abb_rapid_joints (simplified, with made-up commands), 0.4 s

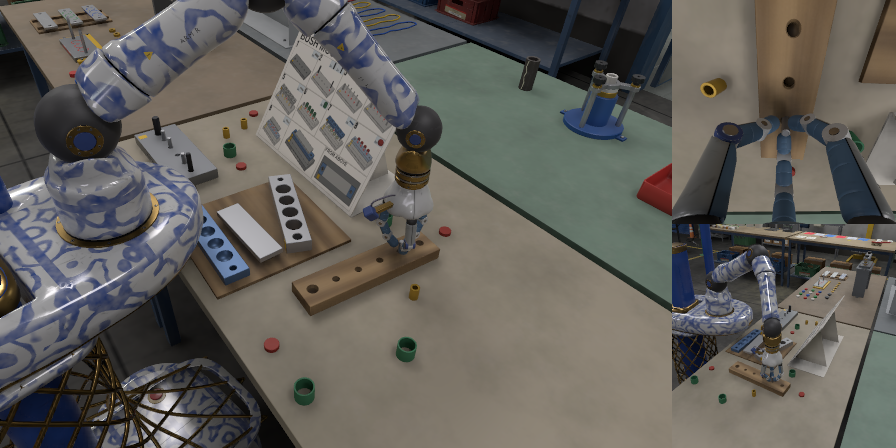R joints 18 53 -30 92 36 44 -112, 464 -319 51, 1 0 -100, 66 75 1, 13, tips 0 -15 146, 12 7 147, -13 7 146. Torso joints 576. Base. Camera -172 -701 707, 58 50 -64, 68 -73 3
MoveAbsJ [17.9,53.4,-29.9,91.6,35.6,44.2,-112.4], v10, fine, tool0;
g_MoveTo 12.9;
Set_thumb [0.0,-14.6,146.3];
Set_index [12.4,6.9,146.7];
Set_middle [-12.6,7.3,146.5];
Set_torso [576.1];
Set_base [0.0,0.0,0.0];

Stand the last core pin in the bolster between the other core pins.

g_MoveTo 0.0;
Set_thumb [0.0,-9.4,146.3];
Set_index [8.4,5.3,146.8];
Set_middle [-9.6,5.9,146.3];
Set_base [-0.1,-0.1,0.0];
